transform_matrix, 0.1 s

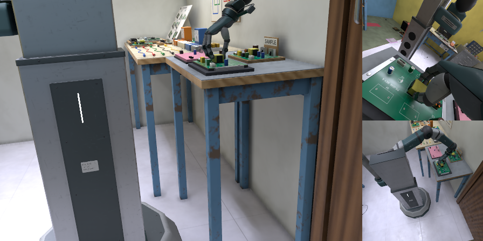R 89 -483 850, -11 1 -99, 4 100 1, 26, tips 16 26 124, 24 67 125, 7 67 125. Base. Camera -1027 -72 993, 93 -22 -31, -25 -97 -6
matrix: -0.993 0.040 -0.109 0.089 0.039 0.999 0.014 -0.483 0.110 0.010 -0.994 0.850; gripper: 0.026; thumb: 0.016 0.026 0.124; index: 0.024 0.067 0.125; middle: 0.007 0.067 0.125
base: 0.000 0.000 0.000

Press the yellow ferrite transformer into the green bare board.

matrix: -0.993 0.040 -0.108 0.088 0.038 0.999 0.017 -0.483 0.109 0.013 -0.994 0.849; gripper: 0.011; thumb: 0.019 0.062 0.109; index: 0.021 0.047 0.118; middle: 0.006 0.050 0.118
